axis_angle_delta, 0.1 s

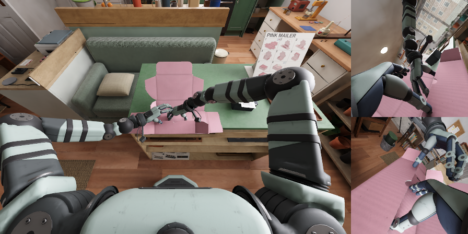R 477 -12 863, 2 2 -100, 7 100 2, 81, tips 14 -8 103, 18 88 104, 4 90 105, -11 90 102. L 455 50 932, 37 -61 -71, -37 60 -71, 81, tips 16 10 103, 17 -89 104, 3 -89 106, -10 -90 102. Base. Head 0 57. Camera 117 0 1444, 54 0 -84, 0 -100 0

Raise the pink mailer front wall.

right position: -0.4 -0.4 -1.4; rotation: -0.88 0.48 0.00 2.5; gripper: 6.9; thumb: 0.2 0.1 0.1; index: 0.0 0.1 0.0; middle: 0.2 -0.9 0.3
left position: 0.3 0.1 -0.9; rotation: -0.29 -0.85 -0.44 0.9; gripper: 8.0; thumb: -0.5 0.6 -0.3; index: 0.0 0.0 0.0; ring: -0.1 0.0 0.0
base: 0.0 0.0 0.0
